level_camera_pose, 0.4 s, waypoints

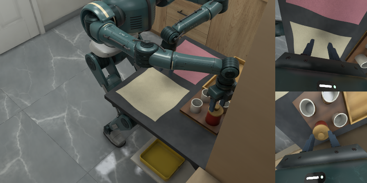R 321 890 730, -1 100 0, 86 1 51, 46. L 135 935 980, 0 100 -1, 73 0 -68, 46. Base. Camera 1001, 0 74 67, 100 0 0
R580723433499600500586501551046 L534734495500600499573500432046 B500500500

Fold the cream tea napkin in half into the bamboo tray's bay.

R568716437499600500596501527046
